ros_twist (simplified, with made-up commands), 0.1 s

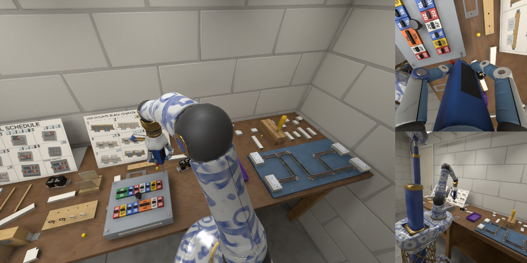R 479 187 1078, 0 2 -100, 71 -70 -1, 40, tips 0 -25 145, 26 15 145, -25 14 145. Base. Camera 20 130 1624, 72 -18 -67, -25 -97 0

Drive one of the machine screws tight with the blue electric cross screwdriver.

twist: {linear: {x: 0.000, y: 0.000, z: 0.000}, angular: {x: 0.00, y: 0.00, z: 0.00}}
gripper: {position: 0.025}
thumb: {thumb_x: 0.000, thumb_y: 0.000, thumb_z: 0.000}
index: {index_x: 0.000, index_y: 0.000, index_z: 0.000}
middle: {middle_x: 0.000, middle_y: 0.000, middle_z: 0.000}
cmd_vel: {linear: {x: 0.000, y: 0.000}, angular: {z: 0.00}}
